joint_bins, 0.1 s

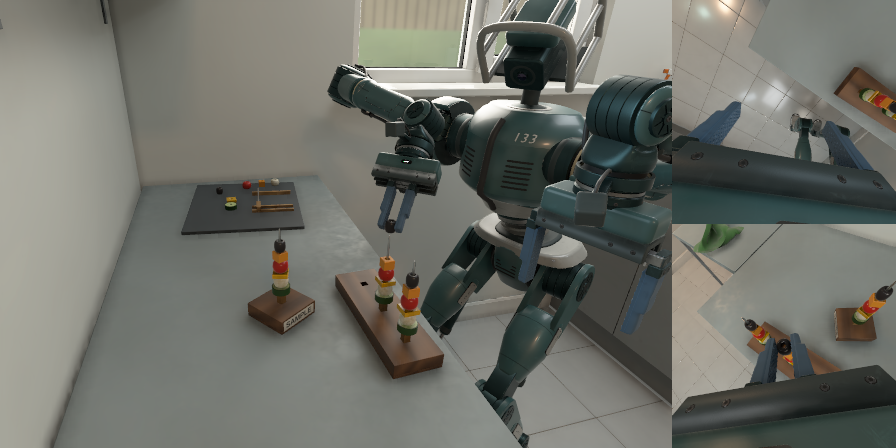R joints 114 15 -98 101 -108 62 68, 513 74 203, 62 33 -71, 47 -88 0, 19. L joints 122 50 -107 70 -74 105 -161, 512 381 232, 0 0 -100, 0 -100 0, 110. Torso joints 275. Base. Camera 989 547 508, -55 -72 -42, -80 59 3

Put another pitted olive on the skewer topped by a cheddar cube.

126 128 127 128 126 127 129 39 128 128 128 128 128 128 128 255 128 128 128 128
